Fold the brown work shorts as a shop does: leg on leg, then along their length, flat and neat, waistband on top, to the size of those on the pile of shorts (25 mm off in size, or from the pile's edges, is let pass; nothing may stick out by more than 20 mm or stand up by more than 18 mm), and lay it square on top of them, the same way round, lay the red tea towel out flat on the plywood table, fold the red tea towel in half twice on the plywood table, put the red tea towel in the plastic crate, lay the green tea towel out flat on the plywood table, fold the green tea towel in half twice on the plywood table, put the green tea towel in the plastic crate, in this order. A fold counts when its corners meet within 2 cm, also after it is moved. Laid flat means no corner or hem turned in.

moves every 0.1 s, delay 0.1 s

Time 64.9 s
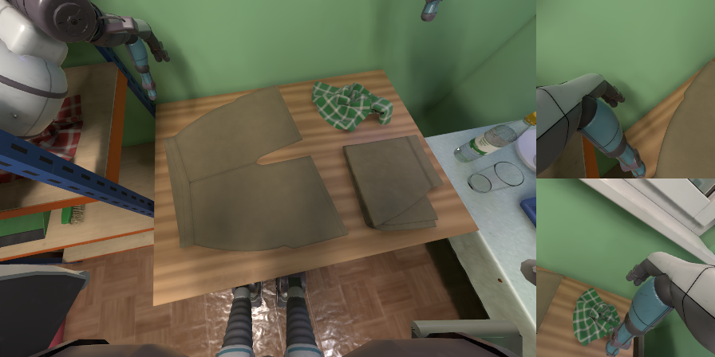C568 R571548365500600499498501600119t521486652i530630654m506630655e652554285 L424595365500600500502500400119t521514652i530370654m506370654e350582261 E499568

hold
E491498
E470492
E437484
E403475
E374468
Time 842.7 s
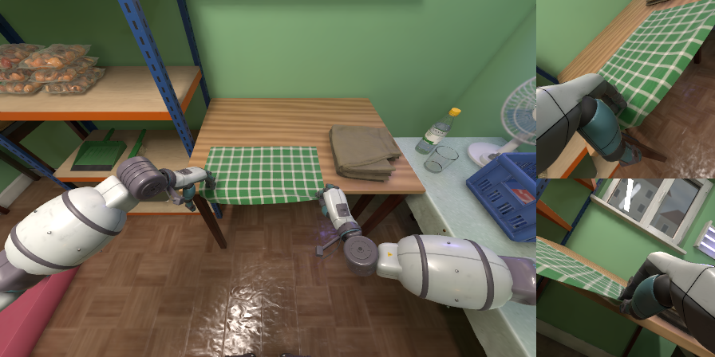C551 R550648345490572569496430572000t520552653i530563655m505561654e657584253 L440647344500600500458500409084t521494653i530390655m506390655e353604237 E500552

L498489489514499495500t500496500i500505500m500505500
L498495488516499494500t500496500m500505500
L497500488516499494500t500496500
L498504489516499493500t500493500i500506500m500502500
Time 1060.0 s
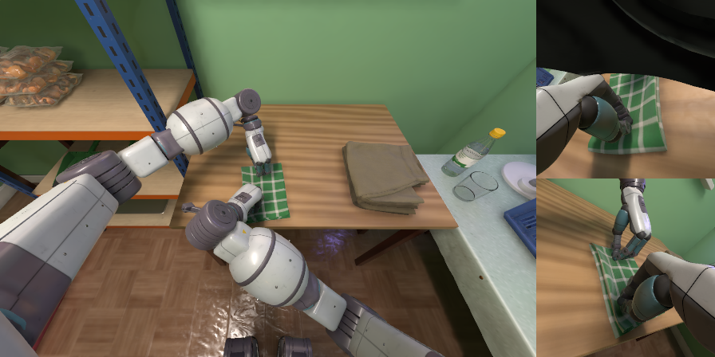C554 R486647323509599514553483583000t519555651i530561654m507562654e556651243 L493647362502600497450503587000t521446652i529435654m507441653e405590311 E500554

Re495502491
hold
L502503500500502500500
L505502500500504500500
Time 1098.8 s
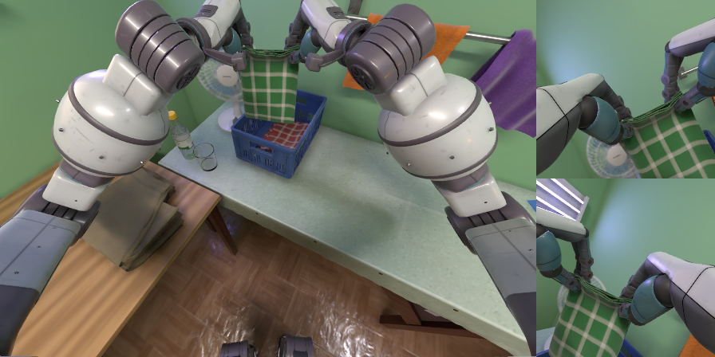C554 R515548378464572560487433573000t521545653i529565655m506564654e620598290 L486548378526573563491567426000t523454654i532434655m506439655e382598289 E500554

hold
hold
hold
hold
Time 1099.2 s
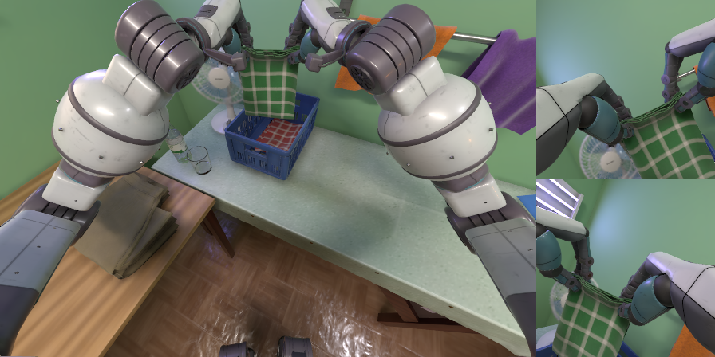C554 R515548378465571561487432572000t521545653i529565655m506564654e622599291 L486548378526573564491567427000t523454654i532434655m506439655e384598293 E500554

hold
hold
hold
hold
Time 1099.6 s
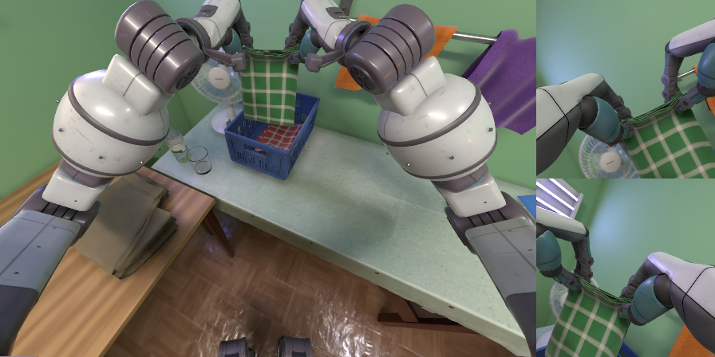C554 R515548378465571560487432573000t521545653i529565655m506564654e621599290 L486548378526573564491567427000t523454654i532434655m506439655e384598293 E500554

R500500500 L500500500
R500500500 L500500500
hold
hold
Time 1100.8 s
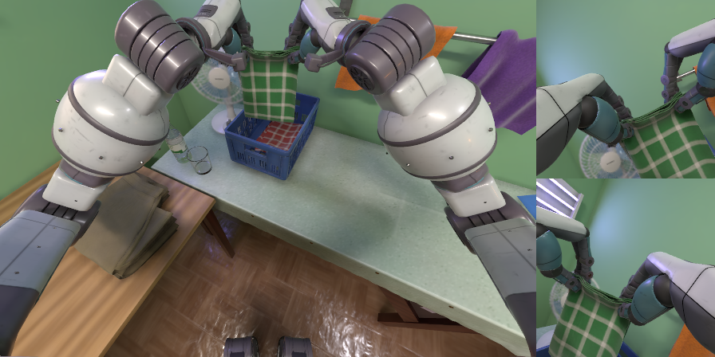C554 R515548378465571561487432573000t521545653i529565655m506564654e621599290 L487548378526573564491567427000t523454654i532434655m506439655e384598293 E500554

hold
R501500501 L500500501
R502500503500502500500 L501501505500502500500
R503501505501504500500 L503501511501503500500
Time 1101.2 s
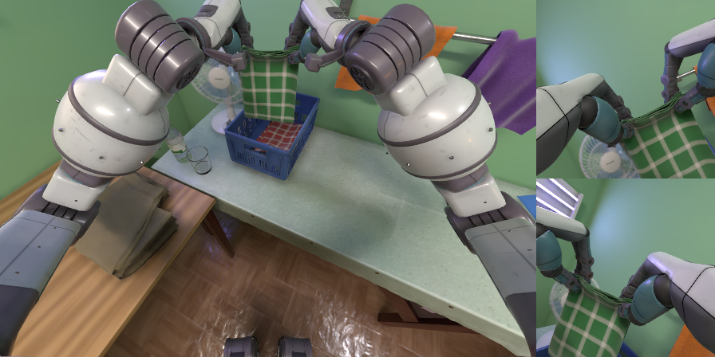C554 R515548378465571561487432573000t521545653i529565655m506564654e621599290 L487548378526573564491567427000t523454654i532434655m506439655e384598293 E500554

R504502508501506500500 L505501517501505501500
R506503511501507500500 L507502521501506501500
R506502512502508501500 L507503522502507501500
R506503512502508501500 L507504522502508501500
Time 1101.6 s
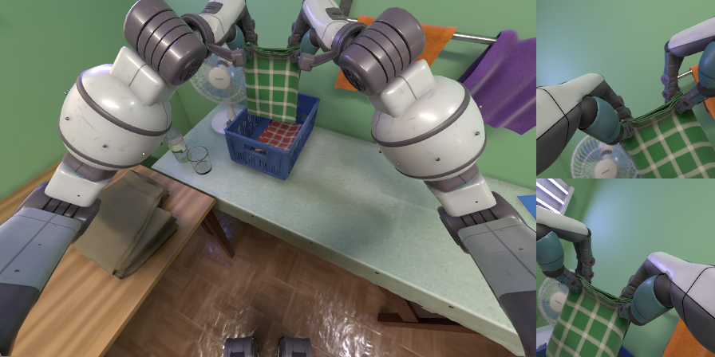C554 R517549382470571564494431572000t521545653i529565655m506564654e619600291 L489548385529572563485568428000t523454654i532435655m506439655e385597294 E500554

R506504512502508500500 L507504522502508501500
R506504512501508500500 L507504521502507501500
R507505512501507500500 L508506520502506501500e500495503
R507505513501505500500 L508506520502505500500e501496504
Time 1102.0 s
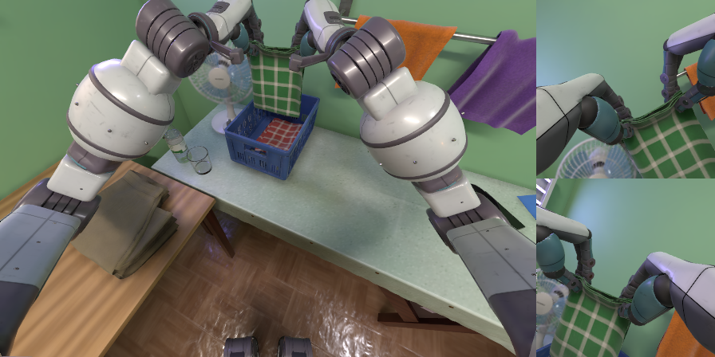C554 R520550387477569569502430571000t521545653i529565655m506564654e615603292 L493550393534571561477569432000t523454654i532435655m506439655e385595295 E500554

R507507513502503500500 L508507520
R507509513501502500500 L508510519501502500500
R508511513501502500500e502503495 L507512518501502501500
R507512513501502500500e502504494 L507513518501502501500
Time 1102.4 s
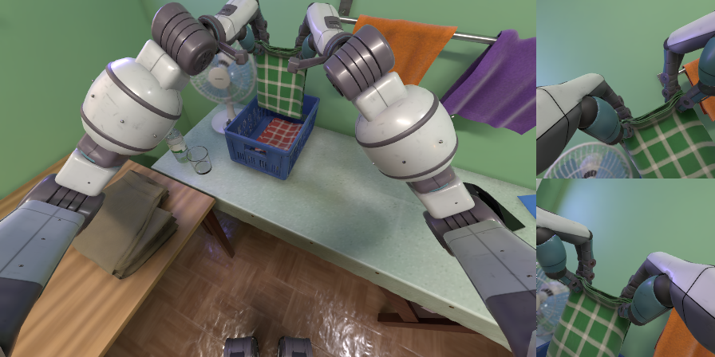C554 R523553392480568571505429570000t521545653i529565655m506564654e613605291 L496553401536571561474570434000t523454654i532435655m506439655e387595297 E500554

R506514513501502500500e501506493 L507515518501502500500
R507515514501502501500e500507493 L507515518501502500500
R507516514501502501500e500507493 L506517517501502500500
R507517514501502500500e499507494 L506517517502502500500
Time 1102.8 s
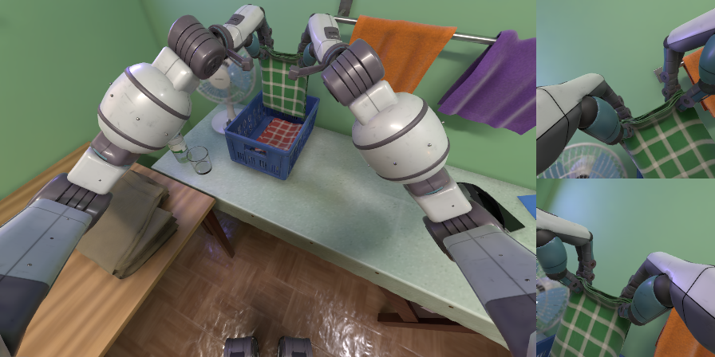C554 R526559398481567572508428569000t521545653i529565655m506564654e614607289 L499559408538570560472571435000t523454654i532435655m506439655e390596299 E500554

R506517514501502500500e498507494 L506517517
R506517514501502500500e498508494 L506518517501501501500
R507515513501502500500e498507494 L507516516501502501500
R507516513501502500500e499507495 L507517516
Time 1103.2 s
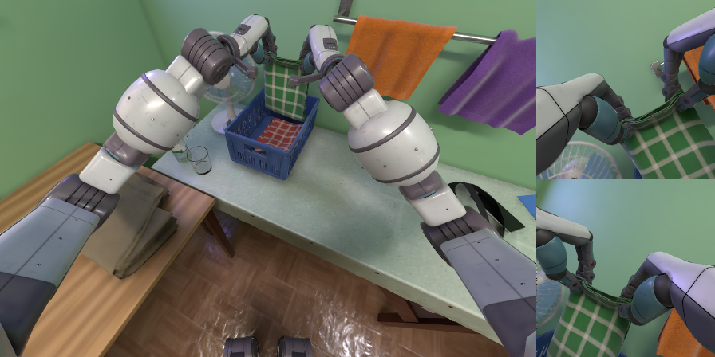C554 R528565404484566573510427568000t521545653i529565655m506564654e613610287 L502565414538570561470571437000t523454654i532435655m506439655e393597299 E500554

R507515513e499506495 L506516516501501500500
R507516513501501500500e499505495 L506517516
R507515513501501500500e499504495 L506516516501501500500
R506516513501501500500e499504496 L506517516
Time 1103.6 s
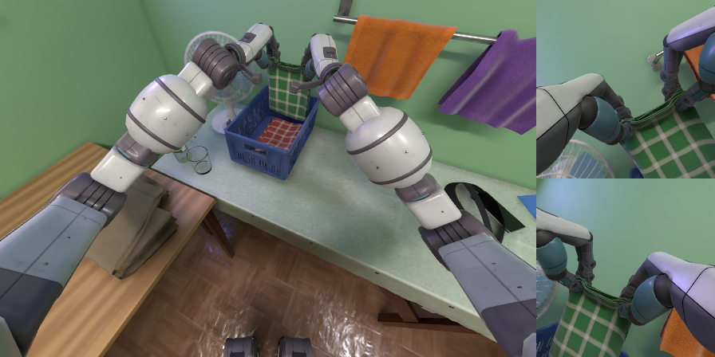C554 R531572410485565574511426567000t521545653i529565655m506564654e612612285 L505571420539569561469572438000t523454654i532435655m506439655e396598301 E500554

R506516513 L506517515501500500500
R507517513500501500500 L506517515501500500500
R507517512 L506517514
R507517512501501500500 L506517514501501501500
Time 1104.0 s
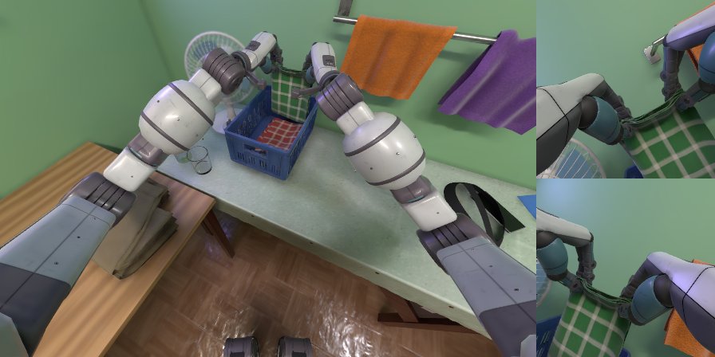C554 R533578415486565575512426566000t521545653i529565655m506564654e612614284 L508578426540569561469573439000t523454654i532435655m506439655e400600302 E500554

R506515511 L505517513
R505514510501501500500 L505515512
R504511508 L503512510501500500500
R503509505 L502508507
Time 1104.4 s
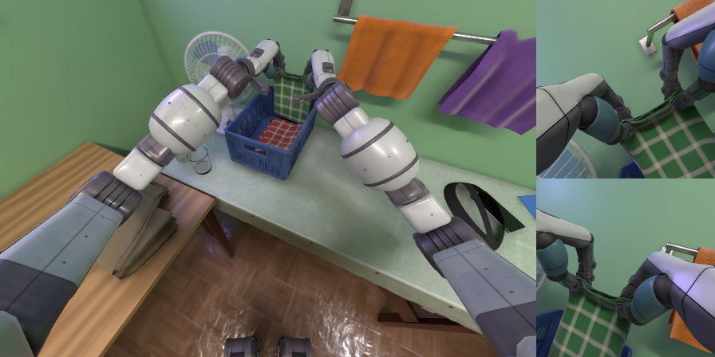C554 R536584420487564576513425565000t521545653i529565655m506564654e610616282 L511584431540568561468573440000t523454654i532435655m506439655e404601303 E500554

R502504503e501499500 L500505503
Re502498500
hold
hold
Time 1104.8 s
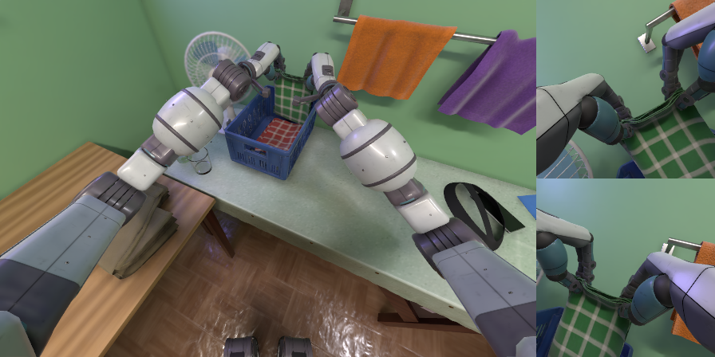C554 R536586421487564576513425565000t521545653i529565655m506564654e610617282 L511586433540568561468573440000t523454654i532435655m506439655e405601304 E500554

hold
hold
hold
hold
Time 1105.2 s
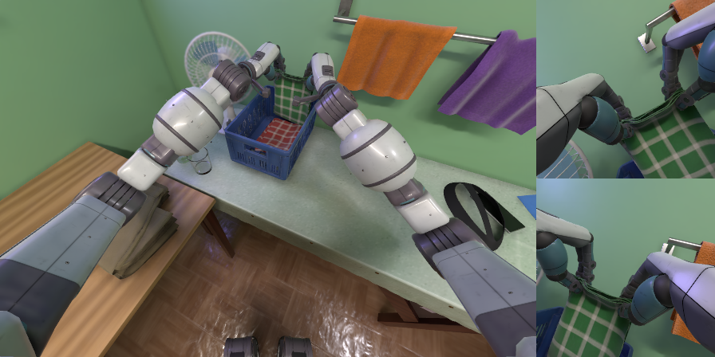C554 R536586421487564576513425565000t521545653i529565655m506564654e610617282 L511586433540568561468573440000t523454654i532435655m506439655e405602304 E500554

hold
hold
hold
hold
hold
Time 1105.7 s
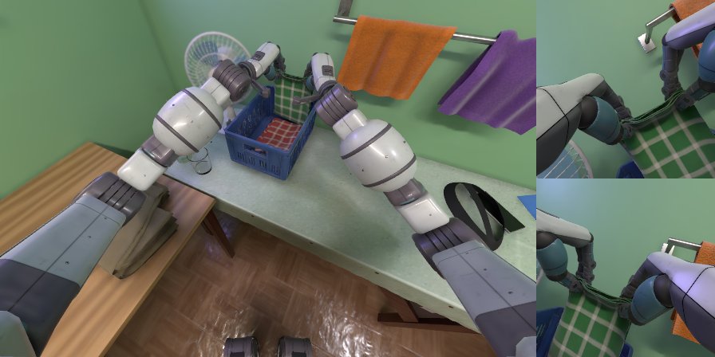C554 R536586421487564576513425565000t521545653i529565655m506564654e610617282 L511586433540568561468573440000t523454654i532435655m506439655e405602304 E500554

hold
R500502498 L499502500
R499505496500501501500 L498505499
R498508495 L497509497499501500500
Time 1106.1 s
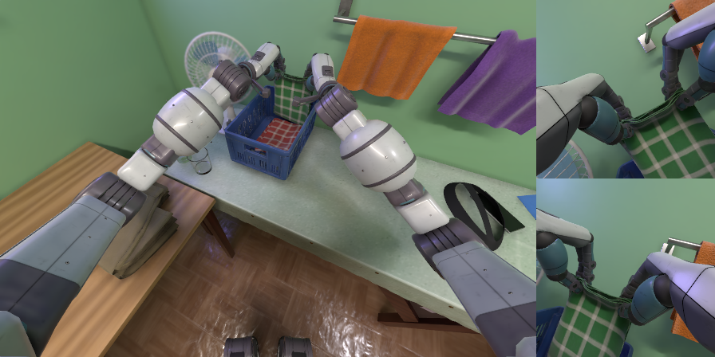C554 R536586421487564576513425565000t521545653i529565655m506564654e610617282 L511586433540568562468573440000t523454654i532435655m506439655e405602303 E500554

R497509494499501500500 L496510496
R497510494499501500500 L495510496
R497511493 L495512495500501501500
R497512493499501501500 L495511495499501501500
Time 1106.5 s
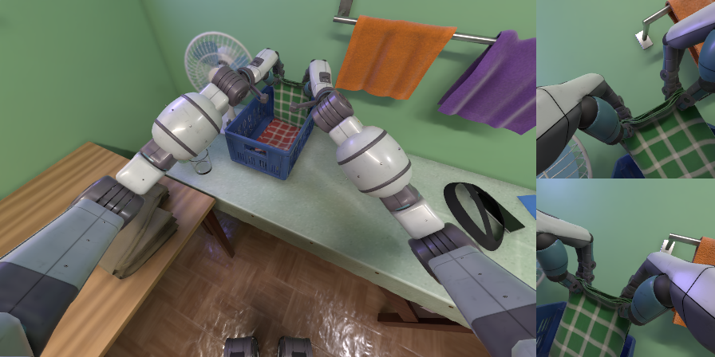C554 R535591419488565575515426566000t521545653i529565655m506564654e608619280 L510590431541568561467573440000t523454654i532435655m506439655e404603302 E500554

R497510493 L495511495
R497510493499500501500e501504495 L495511495498500501500
R497510493498500501500e502502496 L495512494498500501500
R497510493497500501500 L495510494498500502500
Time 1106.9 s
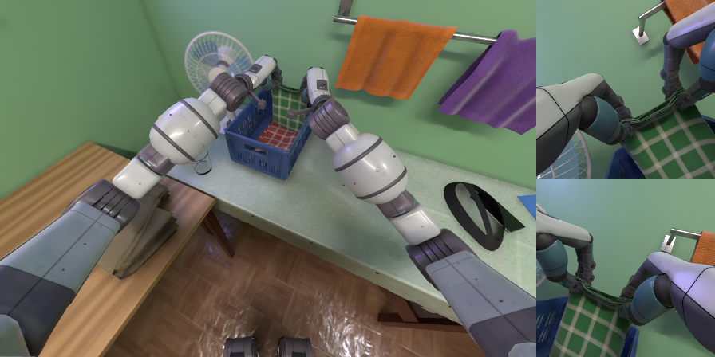C554 R534595416488565575516427566000t521545653i529565655m506564654e607622277 L509595428540570559466571439000t523454654i532434655m506439655e402604300 E500554

R496510493497500501500 L494510494498500502500
R495510492497500501500 L493510493497500502500
R495510492497500501500 L493510493497500501500
R495509492497501501500 L494508493497501501500
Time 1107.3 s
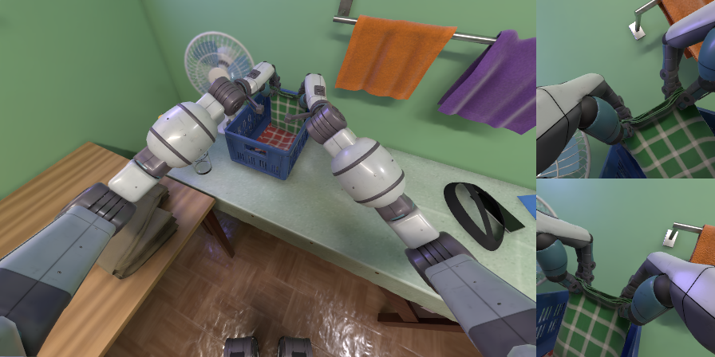C554 R532599413487568572517430569000t521545653i529565655m506564654e607624276 L507599425539573557464568436000t523454654i532434655m506439655e399605298 E500554

R495508491496501502500 L494508493496501501500
R495507491496501502500 L493507493495501502500
R495507491495501501500 L493508492495501502500
R495507491495501501500 L493507492496501502500e487491499
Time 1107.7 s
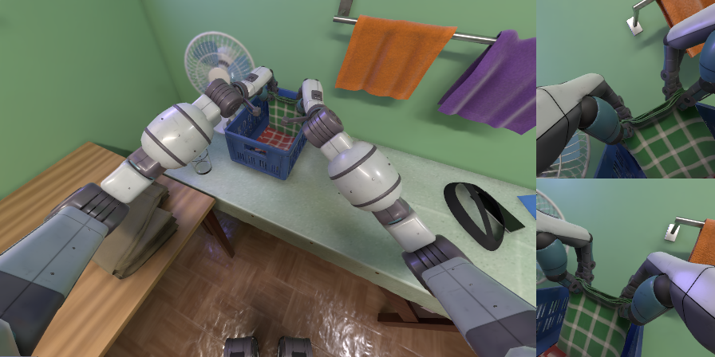C554 R530603410486571569519434572000t521545653i529565655m506564654e605625274 L505603422538576552463564433000t523454654i532434655m506439655e396603297 E500554

R495507491495501501500 L492507491496501502500e487491499
R495506491496501501500 L492506492496501502500e488492499
R495505492497500501500 L493505493496501501500e490493499
R496504493497500501500 L495504495497501501500e492494499
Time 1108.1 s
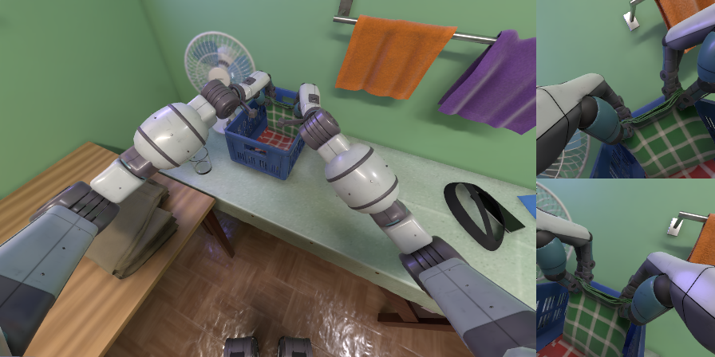C554 R527605406486575565521438576000t521545653i529565655m506564654e604626274 L502605419537580547460560430000t523454654i532434655m506439655e391601296 E500554

R497503495 L496502496498500501500e494495499
L497502498e496497500
R500501498499500500500 Le498498500
R501500499
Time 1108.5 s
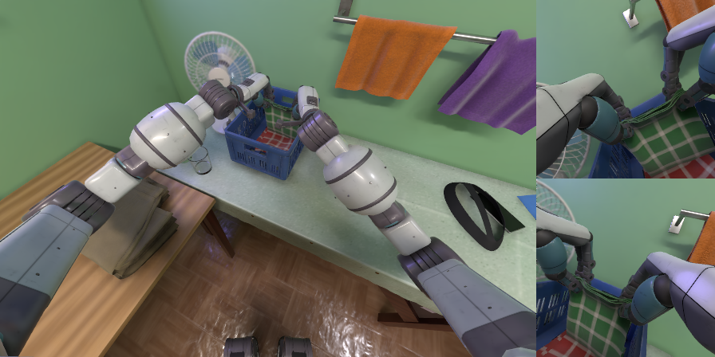C554 R526607405485576563522440577000t521545653i529565655m506564654e603627273 L501606417537581546460558429000t523454654i532434655m506439655e389599296 E500554

hold
hold
hold
hold
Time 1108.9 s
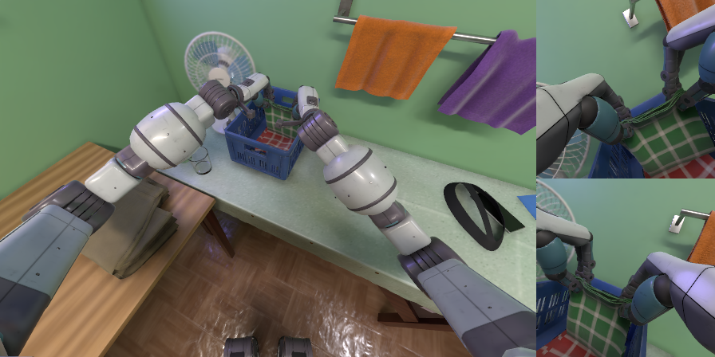C554 R526607405485576563522440577000t521545653i529565655m506564654e603627273 L501607417537581545460558429000t523454654i532434655m506439655e389599296 E500554

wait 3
R500501499499501500500 L498501499499501500500
R499502497498501501500 L497502497498501501500
R498503496498501501500 L496503496497501501500
R498503496497501501500 L496503496
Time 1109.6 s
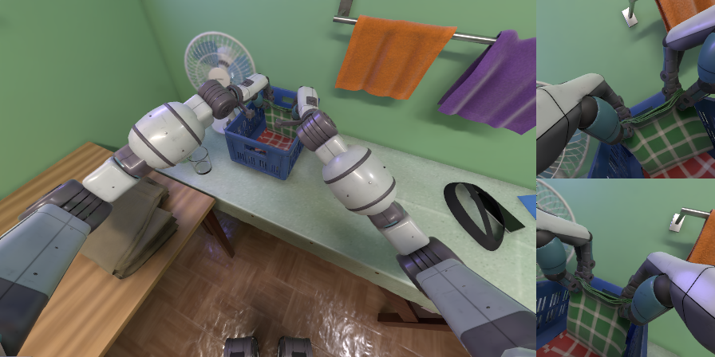C554 R526607404485577562523442578000t521545653i529565655m506564654e602627273 L501607416537582544459556428000t523454654i532434655m506439655e389599296 E500554

R498503496e501498502 L496502497498501501500
R498502496497500500500e501498502 L496503497497501501500
R498503496497500500500e499500502 L496502497497501501500
R497503496497501501500e497501501 L496503496497500501500
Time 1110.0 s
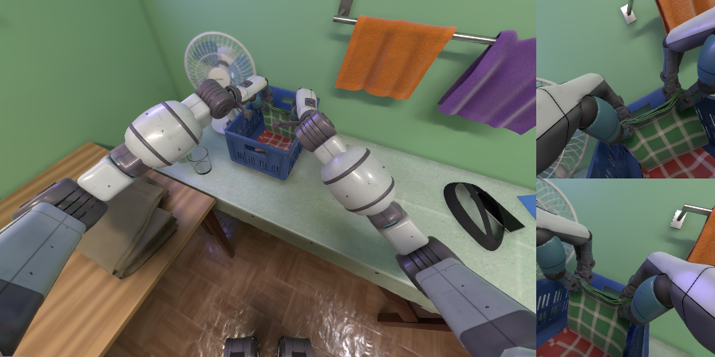C554 R525609402485579559524445580000t521545653i529565655m506564654e602627274 L500609415536584540458553427000t523454654i532434655m506439655e387597296 E500554

R497504495497501501500 L496503496497500501500
R498502495497501501500 L496503496497501501500
R498503496497501501500 L496504496
R498503497497501500500 L496504497498501501500
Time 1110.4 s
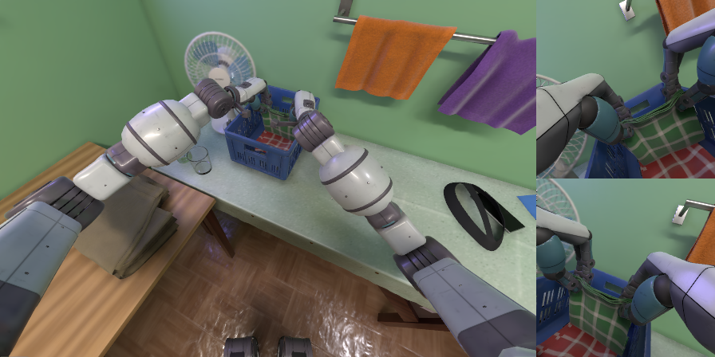C554 R523610401485581556526448582000t521545653i529565655m506564654e600628274 L499610413536586537456550425000t523454654i532434655m506439655e385596296 E500554

R497504496497501500500 L495504497497501501500
R497503496497501501500 L496503497497501501500
R497503496 L496503497497501501500
R498503496497500501500 L496503497497501502500
